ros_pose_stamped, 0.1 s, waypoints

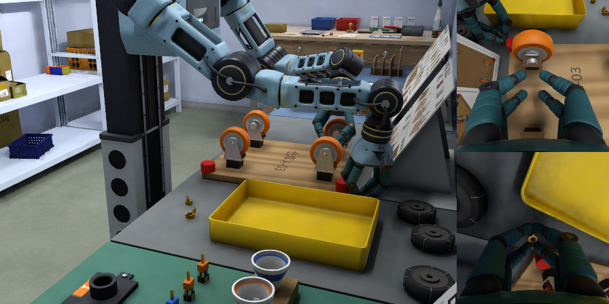R 560 -169 871, -14 5 -99, -89 -45 10, 0, tips 18 -6 130, 19 6 130, -19 7 131, -19 -8 131. L 462 -12 933, 0 -64 -77, -100 0 0, 19, tips 18 18 131, 19 -17 131, -19 -17 131, -19 17 131. Base. Camera 658 -1171 1316, -35 87 -34, 93 37 -1
right_pose: {position: {x: 0.5597, y: -0.1693, z: 0.8706}, orientation: {x: 0.849, y: -0.524, z: -0.070, w: 0.016}}
right_gripper: {position: 0.0000}
right_thumb: {thumb_x: 0.0185, thumb_y: -0.0064, thumb_z: 0.1301}
right_index: {index_x: 0.0186, index_y: 0.0060, index_z: 0.1302}
right_middle: {middle_x: -0.0186, middle_y: 0.0072, middle_z: 0.1312}
right_ring: {ring_x: -0.0186, ring_y: -0.0081, ring_z: 0.1311}
left_pose: {position: {x: 0.4625, y: -0.0116, z: 0.9330}, orientation: {x: 0.665, y: -0.664, z: 0.242, w: 0.241}}
left_gripper: {position: 0.0187}
left_thumb: {thumb_x: 0.0183, thumb_y: 0.0177, thumb_z: 0.1314}
left_index: {index_x: 0.0186, index_y: -0.0171, index_z: 0.1312}
left_middle: {middle_x: -0.0186, middle_y: -0.0172, middle_z: 0.1312}
left_ring: {ring_x: -0.0186, ring_y: 0.0173, ring_z: 0.1311}
base: {forward: 0.0000, left: 0.0000, turn_left: 0.000}

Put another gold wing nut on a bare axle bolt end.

right_pose: {position: {x: 0.5589, y: -0.1692, z: 0.9010}, orientation: {x: 0.846, y: -0.528, z: -0.072, w: 0.015}}
right_thumb: {thumb_x: 0.0185, thumb_y: -0.0058, thumb_z: 0.1302}
right_index: {index_x: 0.0186, index_y: 0.0046, index_z: 0.1289}
right_middle: {middle_x: -0.0186, middle_y: 0.0017, middle_z: 0.1291}
right_ring: {ring_x: -0.0186, ring_y: -0.0027, ring_z: 0.1288}
left_pose: {position: {x: 0.4624, y: -0.0110, z: 0.9333}, orientation: {x: 0.666, y: -0.662, z: 0.244, w: 0.243}}
left_gripper: {position: 0.0182}
left_thumb: {thumb_x: 0.0184, thumb_y: 0.0171, thumb_z: 0.1315}
left_index: {index_x: 0.0186, index_y: -0.0172, index_z: 0.1313}
left_middle: {middle_x: -0.0186, middle_y: -0.0172, middle_z: 0.1315}
left_ring: {ring_x: -0.0186, ring_y: 0.0175, ring_z: 0.1318}
base: {forward: 0.0001, left: 0.0002, turn_left: 0.000}
